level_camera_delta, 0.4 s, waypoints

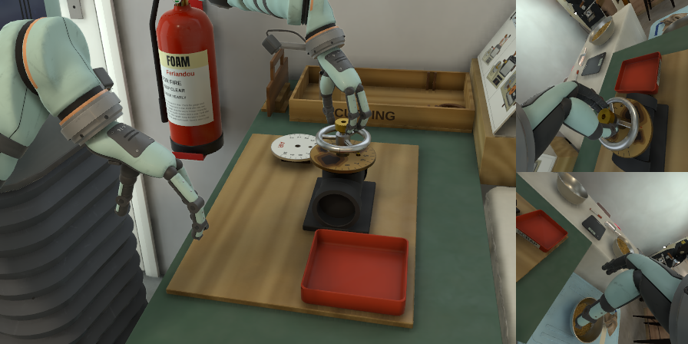R -125 363 526, 0 100 0, 93 0 -38, 81, tips 13 -10 103, 18 89 104, 3 90 105. L 116 420 858, 0 100 1, -61 0 79, 32, tips 13 -17 104, 17 -61 106, 3 -62 105. Base. Camera 599, -2 51 86, 100 5 0

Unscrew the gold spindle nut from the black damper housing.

R500500500 L501501502499593500499t500501500i500500500m500500501 B500500500
